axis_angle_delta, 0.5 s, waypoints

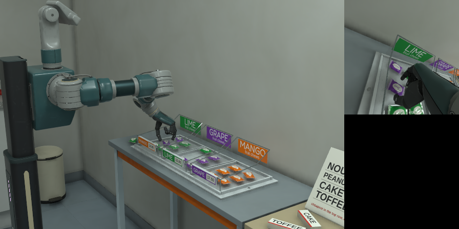R 578 46 36, 0 0 -100, 91 -40 0, 27, tips 14 18 124, 15 77 125, 6 44 74, -10 40 66, -21 39 59. Base. Camera -481 -1747 713, 50 82 -26, 85 -52 -1

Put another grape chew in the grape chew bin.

position: -0.1 0.0 -2.0; rotation: 0.70 -0.59 0.40 0.3; gripper: 1.8; thumb: 0.1 0.6 0.0; index: 0.0 -0.8 0.0; middle: 0.0 0.0 0.0; ring: 0.0 0.0 0.0; little: 0.0 0.0 0.0
base: 0.0 -0.1 0.0
